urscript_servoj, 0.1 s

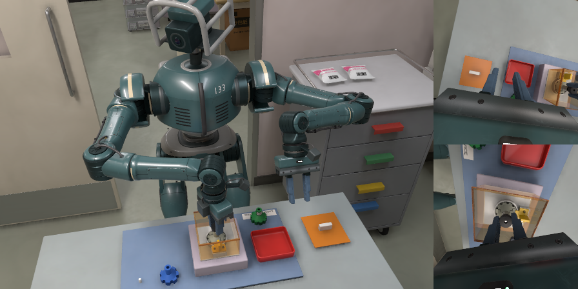R joints 90 16 -87 87 -90 93 -41, 467 -17 112, -1 1 -100, 92 38 0, 24. L joints 84 56 -71 123 -110 91 63, 469 218 179, 47 0 -88, 0 -100 0, 32. Torso joints 328. Base. Camera 1170 -105 927, -79 11 -60, 17 99 -3
servoj([1.5659, 0.2825, -1.5130, 1.5244, -1.5665, 1.6193, -0.7224]) # right
rq_move(199) # right
servoj([1.4733, 0.9857, -1.2447, 2.1444, -1.9279, 1.5911, 1.1047]) # left
rq_move(181) # left
set_torso([0.328])
set_base([0.000, 0.000, 0.0000])

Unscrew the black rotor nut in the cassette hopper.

servoj([1.5657, 0.2868, -1.5124, 1.5290, -1.5721, 1.6221, -1.2195]) # right
rq_move(255) # right
servoj([1.4736, 0.9843, -1.2450, 2.1439, -1.9283, 1.5920, 1.1052]) # left
